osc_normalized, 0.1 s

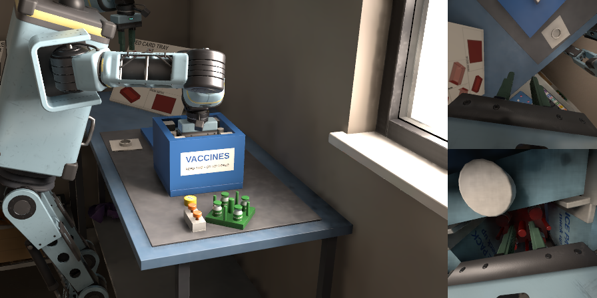R 398 -153 75, 0 0 -100, -100 3 0, 28. L 295 372 319, 0 0 -100, -85 -52 0, 34. Base. Camera -97 -1655 715, 34 87 -36, 94 -35 3

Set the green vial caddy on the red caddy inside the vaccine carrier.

[0.000, 0.000, 0.063, 0.000, 0.000, 0.000, 0.49, 0.000, 0.000, 0.000, 0.000, 0.000, 0.000, 0.37, 0.000, 0.000, 0.000]
